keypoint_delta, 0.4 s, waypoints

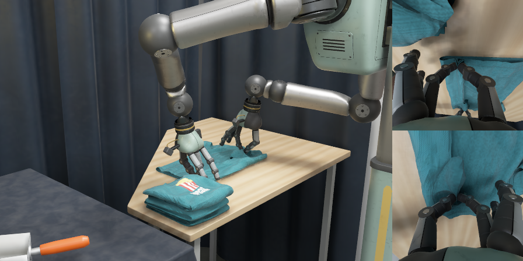R 176 562 1659, -14 99 9, -80 -16 58, 0, tips 0 -11 145, 23 77 145, 0 6 147, -23 77 145. L 1 568 1423, 19 98 8, -67 7 74, 0, tips 0 10 145, 23 -78 146, 0 -7 149, -23 -77 145. Base. Camera 1353, 0 29 96, 100 -1 0

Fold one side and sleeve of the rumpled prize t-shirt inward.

R495501505t500527484i500500500m500460469r500500500 L500501500t500487494i500501500m500524487r500500500 B500500500
